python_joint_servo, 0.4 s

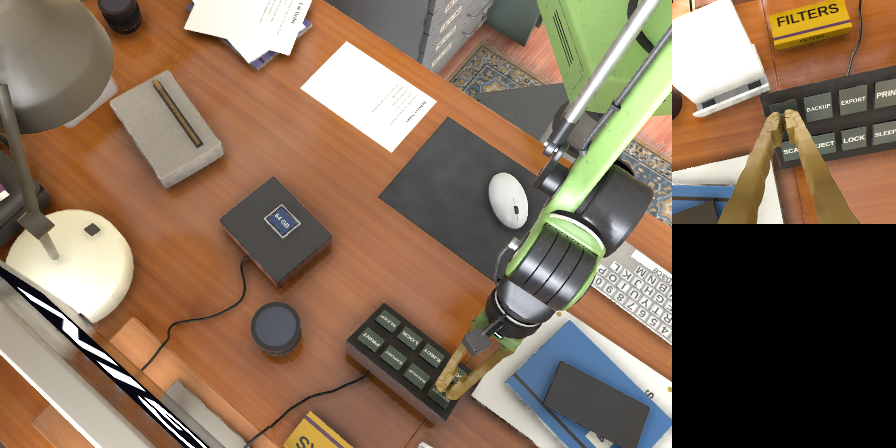R joints 44 37 156 -1 59 4, 553 -501 94, 34 -37 -86, -74 -67 -1, 0. Torso joints 251. Camera 647 -685 987, -37 6 -93, 15 99 1
arm.servo_j([0.770, 0.639, 2.724, -0.021, 1.034, 0.076])
arm.gripper.move(0.000)
torso.move(0.251)

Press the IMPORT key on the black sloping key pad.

arm.servo_j([0.771, 0.684, 2.741, -0.021, 1.038, 0.075])
